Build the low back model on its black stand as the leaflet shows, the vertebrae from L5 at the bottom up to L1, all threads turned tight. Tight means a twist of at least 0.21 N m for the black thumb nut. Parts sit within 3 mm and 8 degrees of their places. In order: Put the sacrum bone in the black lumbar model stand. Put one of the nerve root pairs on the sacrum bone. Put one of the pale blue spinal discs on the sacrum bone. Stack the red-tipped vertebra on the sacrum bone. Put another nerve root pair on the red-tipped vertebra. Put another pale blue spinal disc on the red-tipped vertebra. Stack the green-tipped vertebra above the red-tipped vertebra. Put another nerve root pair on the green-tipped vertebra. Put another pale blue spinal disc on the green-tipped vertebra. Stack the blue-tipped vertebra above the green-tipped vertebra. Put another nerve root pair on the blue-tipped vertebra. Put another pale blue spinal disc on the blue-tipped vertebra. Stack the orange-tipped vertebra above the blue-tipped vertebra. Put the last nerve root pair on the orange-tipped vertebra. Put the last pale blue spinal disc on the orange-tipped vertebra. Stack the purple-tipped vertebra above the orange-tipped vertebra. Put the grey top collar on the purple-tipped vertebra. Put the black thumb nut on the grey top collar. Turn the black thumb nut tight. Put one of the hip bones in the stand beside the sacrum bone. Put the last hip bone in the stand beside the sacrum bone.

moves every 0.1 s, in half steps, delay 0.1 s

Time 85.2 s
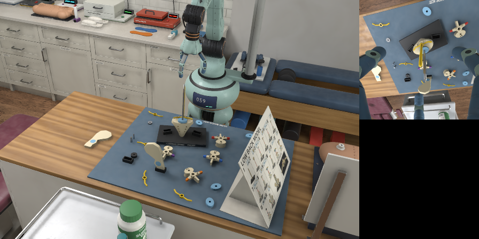C535 R517672598496600501544502410115t500434647i556532647m444532647e548594678

hold
hold
hold
B500503500
B500508500
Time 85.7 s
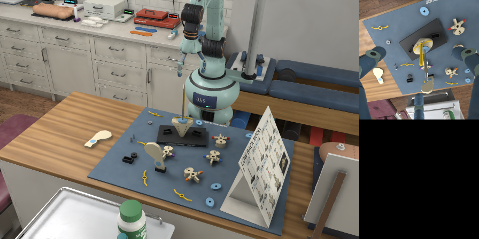C535 R517671598497600501541502409115t500434647i556532647m444532647e548594678

R502500498 B500513501
B500518501
B501523501
B501527502
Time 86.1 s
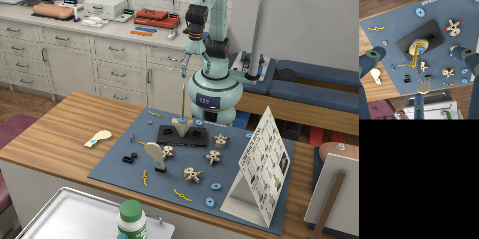C535 R523671596497600501541502409115t500434647i556532647m444532647e553594676

B500531502
B500533502
B501535502
B501536502
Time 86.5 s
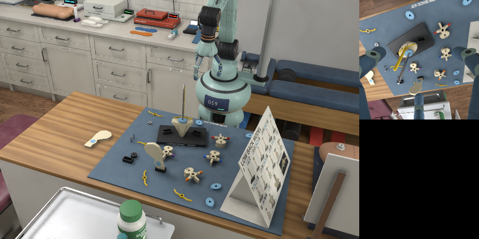C535 R536671590497600501542502409115t500434647i556532647m444532647e565594671

B500537502
B500536502
B501535502
B501533502
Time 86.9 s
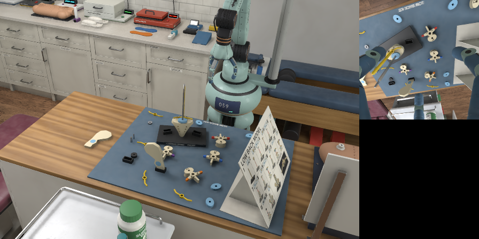C535 R552671584497600501542502409115t500434647i556532647m444532647e580594665

B500530502
B500526501
B500522501
B501518501
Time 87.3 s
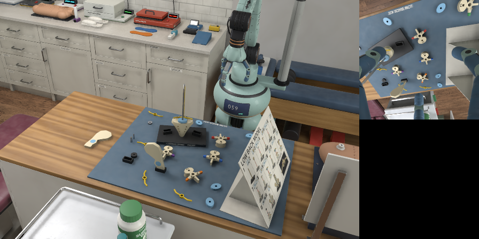C535 R564671580497600501543502410115t500434647i556532647m444532647e592594661

B501513501
B500508500
hold
hold
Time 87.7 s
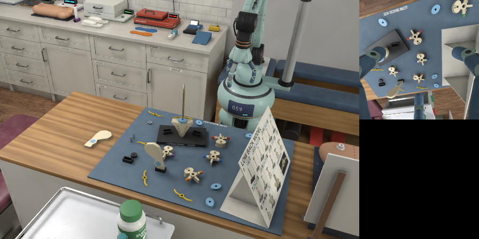C535 R569671578497600501543502410115t500434647i556532647m444532647e598594658

hold
hold
hold
hold
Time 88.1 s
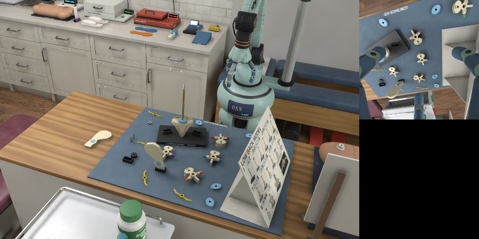C535 R568671578497600501543502410115t500434647i556532647m444532647e598594658

hold
R497522494
R494548485
R490576481
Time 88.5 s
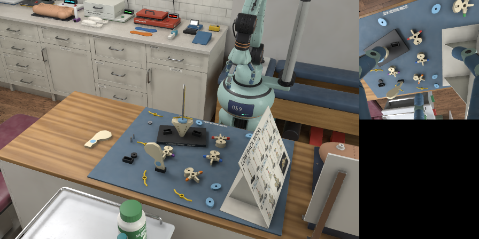C535 R568674577497600501543502410115t500434647i556532647m444532647e598594658

R488596479
R490610481500502502500
R492614485
R495614491
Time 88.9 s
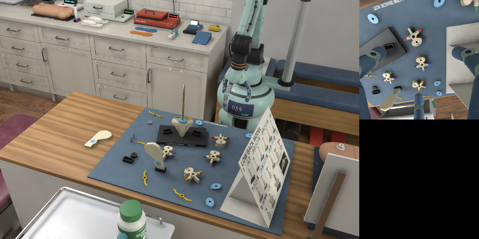C535 R566696573497600502542503409115t500434647i556532647m444532647e595597648

R496614498
R497614506
R501616512
R504612517
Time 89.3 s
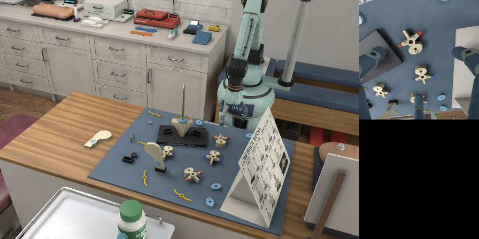C535 R565721573496600502542503409115t500434647i556532647m444532647e591603637

R508606521498500500500
R508582521
R506558519
R503530510
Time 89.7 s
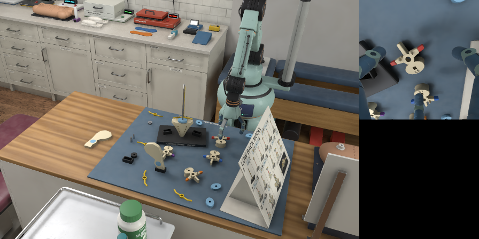C535 R566741577497600501542502409115t500434647i556532647m444532647e587610628

hold
hold
hold
R502516500500498500500
R504534502
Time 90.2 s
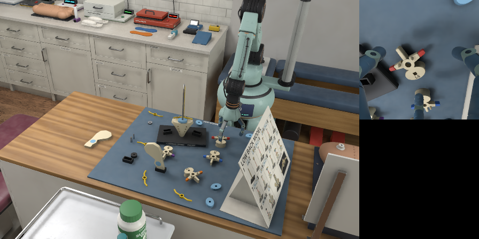C535 R567744578497600501542502409115t500434647i556532647m444532647e586611626

R504538500498498500500
R502536500498498500500
R500532502
R500528502
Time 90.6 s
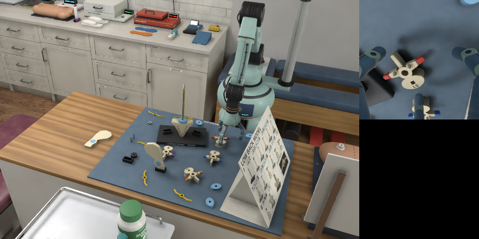C535 R567751578497600500544501410115t500434647i556532647m444532647e585615622

R500516500
hold
hold
Rt500508500i495497500m505497500
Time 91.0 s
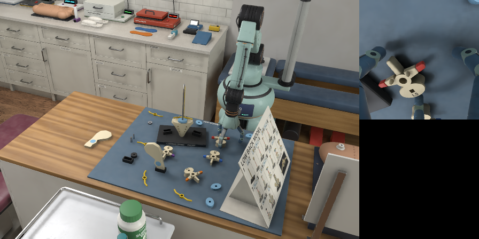C535 R567755578497600500544501410115t500434647i556532647m444532647e584617619

Rt500514500i489494500m510494500
Ri489494500m510494500
Ri491495500m509495500
Rt500492500m499500500
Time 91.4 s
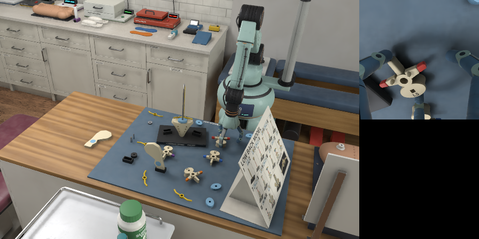C535 R567755578497600500544501410095t500445647i546527646m451529647e584617619

Rt500495500m503497500
Rt500501500i494497500m507494500
Rt500505500i494496500m509494500
Rt500510500i490495499m512493499
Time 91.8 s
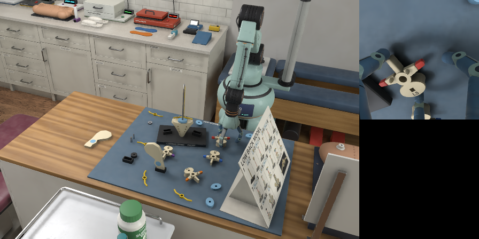C535 R567755578497600500544501410091t500441647i541524647m454527647e584617619

Rt500511500i492495499m511493499
Rm510491499
Rm508489499
hold
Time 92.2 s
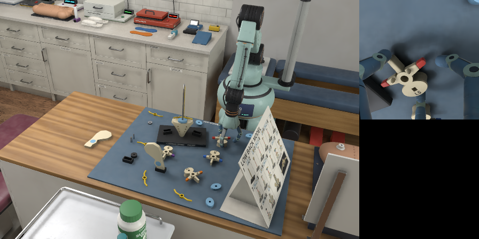C535 R567755578497600500544501410081t500443647i532518646m457529646e584617619

Rm507488499
hold
hold
R500480500
R498460500
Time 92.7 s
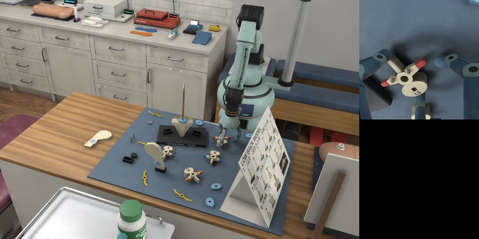C535 R567755578497600500544501410081t500443647i532518646m457528646e584617619

R494438501
R486420502
R473406507
R461396512502500502500m507487499
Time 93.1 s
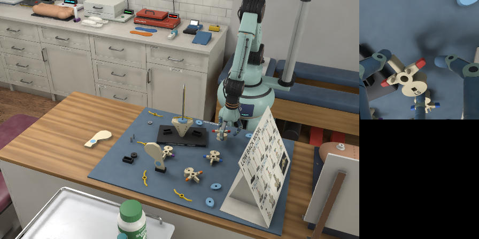C535 R566742579497600500544501410081t500443647i532518646m457528646e586610627

R458394520
R461392524
R463392526502502500500
R459394526
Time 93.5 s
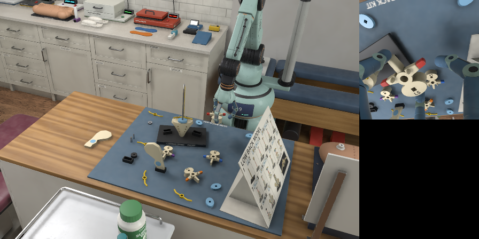C535 R557719582496600500544502410081t500443647i532518646m456528646e589601642

R453396521
R448396515
R439402505500500500500
R430410496
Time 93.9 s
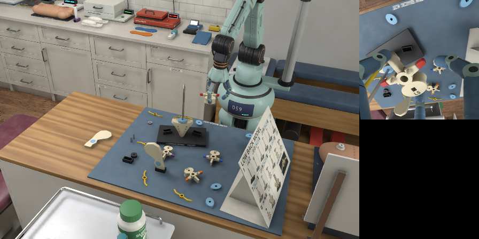C535 R548696587496600500543502410081t500443647i532518646m456528647e591596654

R419418489
R411428484500500498500
R409436486
R414448491
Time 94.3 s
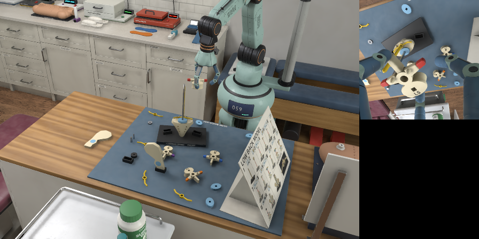C535 R531678585497600500543501410081t500443647i532518646m456528647e586598652

R440482496
R466512498
R486518498
hold
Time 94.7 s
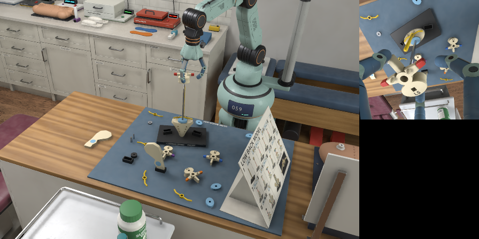C535 R518673584498600500543501410081t500443647i532518646m456528647e578601647

hold
hold
R507504513502504500500
R511508525504510500500
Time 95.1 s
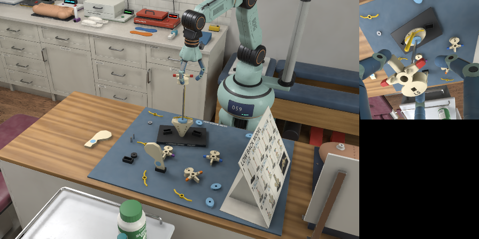C535 R517674584497600500542501409081t500443647i532518646m456528647e578602647

R509514525506510501500m507488499
R508518517504506500500
R503518508502504500500
R502514504
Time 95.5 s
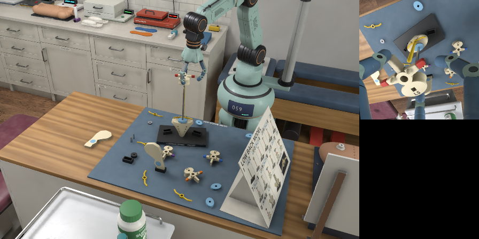C535 R519677589497600503537504407082t500443647i532518646m456528647e580600649

R500508500
hold
hold
R500500500
R500502500
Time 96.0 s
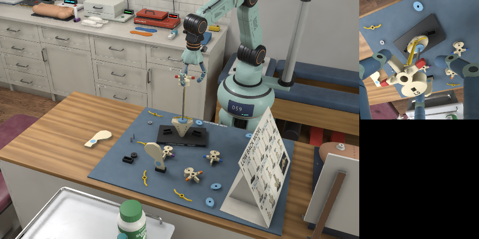C535 R519679589497600503536504407082t500443647i532518646m456528647e580600649

R500516500
R500532500
R498542500500498500500
R498544500502498502500
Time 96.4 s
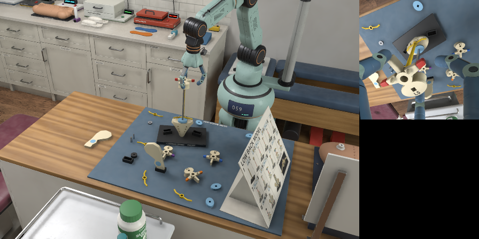C535 R519684589497600504536504407082t500443647i532518646m456528647e579601649

R500542500501498512500
R502538500501498524500
R504526500504498539500
R504516500505498547500
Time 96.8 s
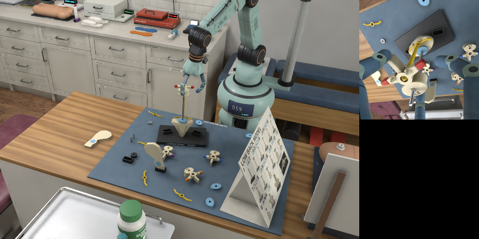C535 R519692589485599505537511408081t500443647i532518646m456528646e581600648

R504508500503498532500
hold
R498500500
hold
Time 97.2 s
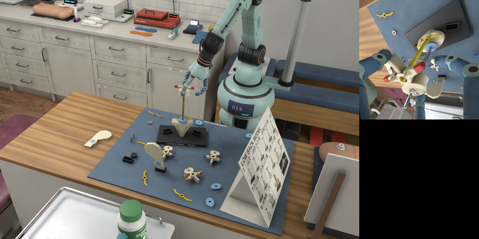C535 R519694590466594506536519409081t500443647i532518646m456528646e586598650

R500504500
R498524500
R498548500
R498566500
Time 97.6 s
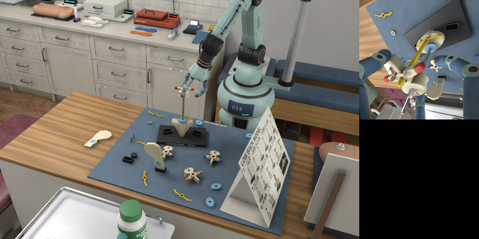C535 R519697589466594506536519408081t500443647i532518646m456528646e586599649

R500574500
R500580500
R500578498
R500578500
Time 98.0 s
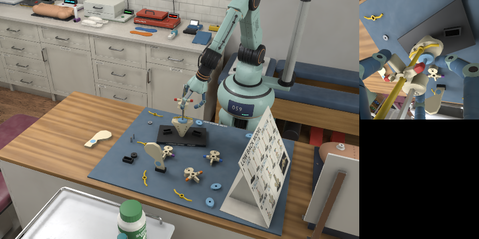C535 R519713589467594506536519409081t500443647i532518646m456528646e582602643

R498570500
R500552500
R500536500
R500516500
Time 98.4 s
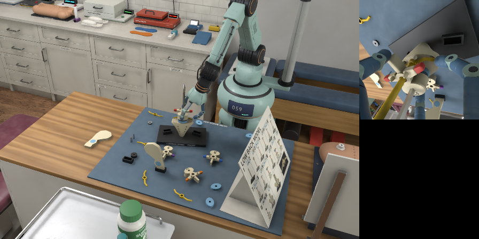C535 R519727589467594506536519409081t500443647i532518646m456528646e577607636

Rt501507500m506493500
R500500500t500502500m502497500
Rt500499500i501501500m499500500
Rt500497500i503502500m497501500
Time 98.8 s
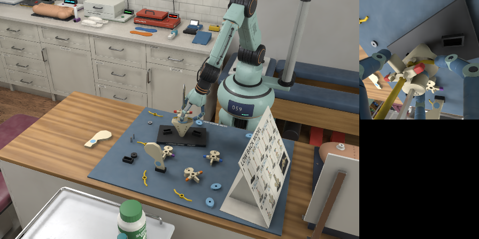C535 R519728589467594506536519408082t500442647i532518646m456528646e576608635

Rt500495500i505503500m496502500
Rt500488500i521512501m489505500
Rt500492500m492503500
Rt500499500i515509500m495501500
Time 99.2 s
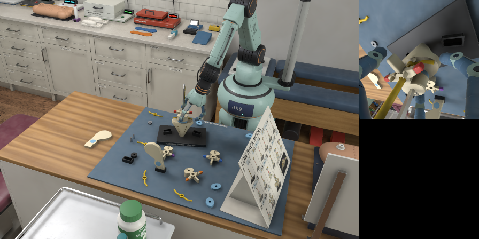C535 R519728589467594506536519409103t500433647i544525647m448532647e576608635

Rt500505500
Rt500505500
hold
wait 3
R506482499
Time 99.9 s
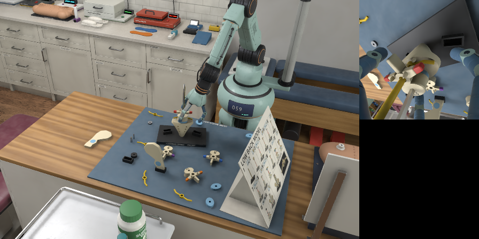C535 R519728589467594506536519409110t500437647i554531646m446532647e576608635

R512462497
R518454498
R516458498
R508474499
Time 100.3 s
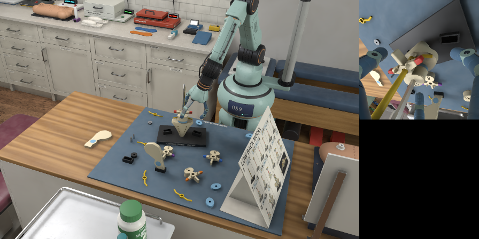C535 R522722589466594506536519409110t500437647i554531646m446532647e580605639

hold
hold
hold
Rt500499500i501501500m499500500
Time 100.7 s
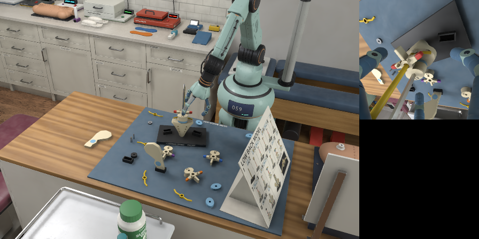C535 R523718589467594506536519409110t500437647i554531646m446532647e581604640

Rt500494501i505503501m495502501
Rt500488501i511506501m489506501
Rt500486500i514508500m486508500
Rt500488499i511506499m489506499
Rt500493499
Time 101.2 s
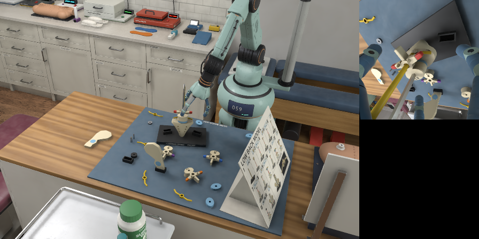C535 R523718589467594506536519409134t500425648i565537647m435538648e581604640

hold
hold
hold
R500490498t500513500i489494500m511494500
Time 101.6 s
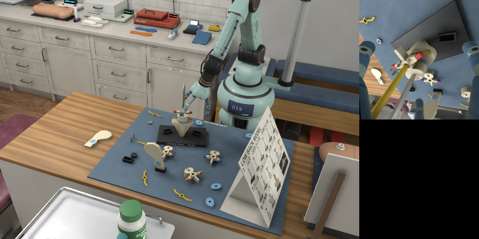C535 R523718589467594506536519409142t500418647i570540646m429541647e581604640

R498480498
R494468497500502502500t500511500i490494500m509495500
R492456497t500506500i490494500m509495500
R494444497t500505500i490494500m510494500
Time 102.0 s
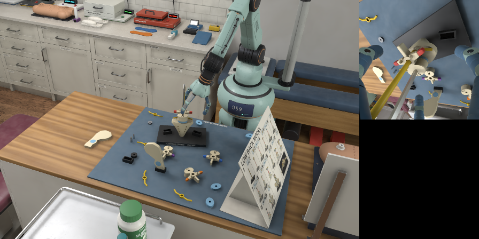C535 R522714588466594506535519408122t500431647i559534647m440535647e582603642

R492438501502502500500t500505500i490494500m509495500
R489436505502504500500t500506500i490494500m509495500
R487436509500504498500t500507500i490494500m510494500
R482438516500506496500t500508500i490494499m510494500
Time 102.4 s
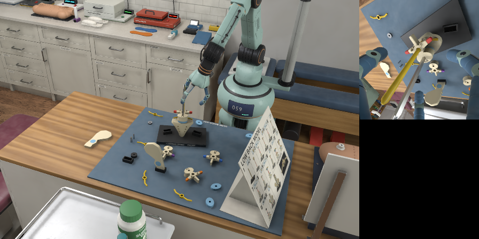C535 R520701589466594507533520408100t500438647i547527647m451528647e585600646

R478440522501510494500t500509500i490494494m510494497
R471446529499512494500t500509500i490494490m510494492
R466454535499514492500t500509500i489494488m510494489
R461464540499514490500t500510496i490494491m510494489
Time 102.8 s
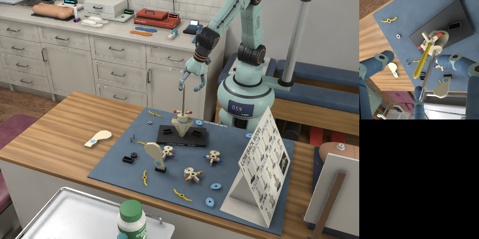C535 R516688593470595509528518406072t500449647i534519641m464521644e585598651

R457474544497516490500t500512491i490495495m510495493
R455482547497518490500t500512488i491495498m509495496
R454488551497518490500t500512490i495497500m506497499
R452496551497518492500t500510494i496498500m505497500
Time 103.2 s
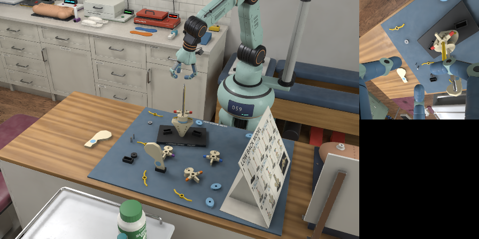C535 R507682603479597510518514403044t500464639i522513632m476514633e582598654

R452502549495518491500t500507497i497498500m504497500
R454508549495516491500t500505499m504497500
R456514550495516491500t500504500i498499500
R455522547495516493500t500504500
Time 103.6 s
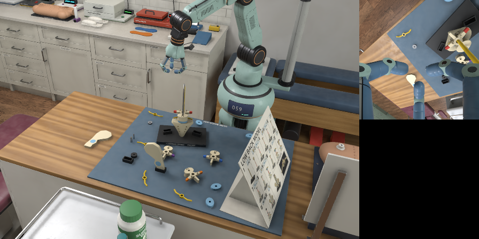C535 R497682614487599509506509401029t500474632i518510632m482510633e575600655

R457530544495514493500i499499499m502499499
R462538538494512495500t500504498i496498497m504498497
R464546534494510495500t500501500i499499500m501500500
R469554529496510498500t500502499i497498499m503499499
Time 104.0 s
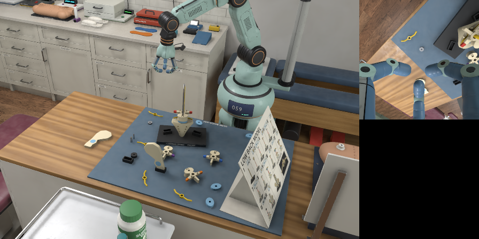C535 R488689623493600505495505400022t500478632i516509631m485509632e568603656

R474558521496508498500t500500501i501500501m499500501
R480560514t500502501i502501501m498501501
R485564510498502500500
R491568505500502500500
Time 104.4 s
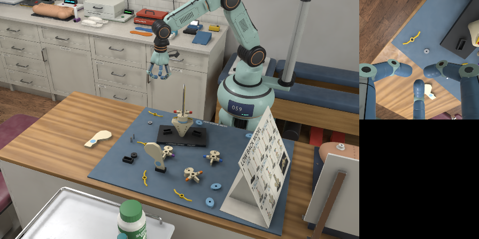C535 R482701628496600503490502401020t500480632i515508632m485508632e560606656

R496568504500502500500
R498568502
R500566500
R502566500
